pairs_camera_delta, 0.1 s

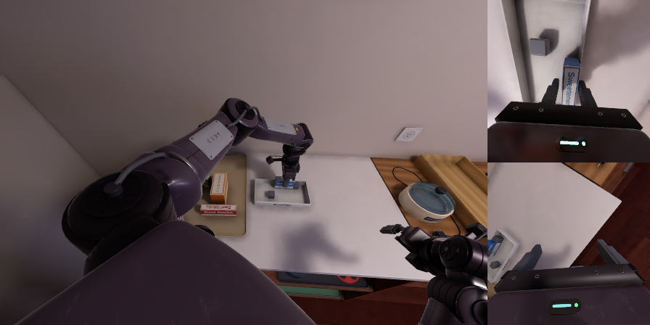R 454 241 506, 23 33 91, 61 68 -40, 110. L 193 86 844, 1 68 73, 6 -73 68, 38. Base. Head 47 47. Camera 735, 0 -68 -74

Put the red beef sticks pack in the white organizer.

R: position x=+0 y=+0 z=+0 | L: position x=+0 y=-4 z=-4 | base forward=+0 left=+0 turn_left=+0.0
